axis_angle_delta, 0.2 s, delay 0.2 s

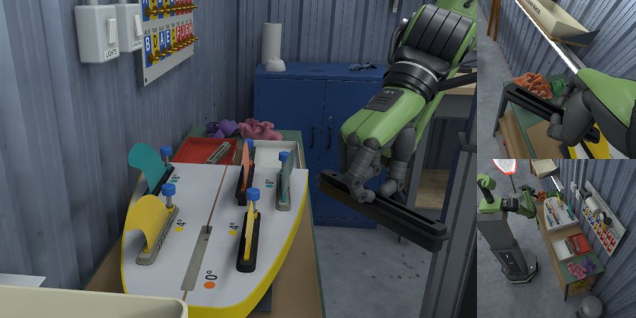R 526 -284 254, 11 3 -99, 82 -57 7, 6, tips 18 32 107, 18 60 108, 6 45 63, -10 42 56. Base. Camera 1013 -264 485, -86 -35 -36, -38 92 1

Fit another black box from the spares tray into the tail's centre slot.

position: 0.9 -4.8 -0.1; rotation: 0.13 0.12 -0.98 12.5; gripper: 0.0; thumb: 0.0 0.9 -0.5; index: 0.1 -1.0 -0.5; middle: 0.0 0.0 0.0; ring: 0.0 0.0 0.0
base: 0.0 0.0 0.0
